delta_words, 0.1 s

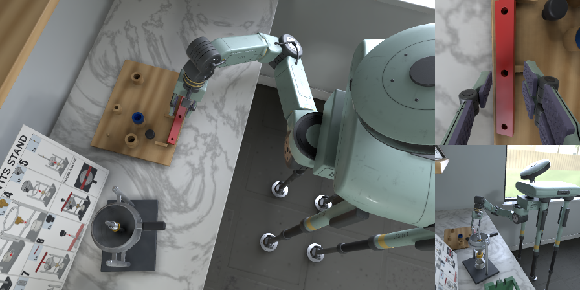R -66 985 475, -28 94 -18, -94 -23 25, 38. Base. Camera 1045, 5 94 34, 100 -5 0

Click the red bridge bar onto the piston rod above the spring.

R left 3 down 22 near 1 tipaway 0 B500500500
